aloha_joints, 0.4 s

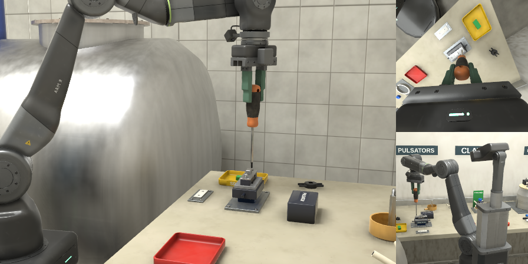R joints -28 35 49 0 97 67, 591 211 250, 0 0 -100, 62 78 0, 31. Torso joints 318. Camera 661 -903 367, -18 97 -18, 98 18 0
[-0.491, 0.602, 0.847, 0.004, 1.691, 1.164, 0.28, 0.318]

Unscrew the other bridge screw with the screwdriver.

[-0.493, 0.594, 0.861, 0.000, 1.679, 2.090, 0.14, 0.318]
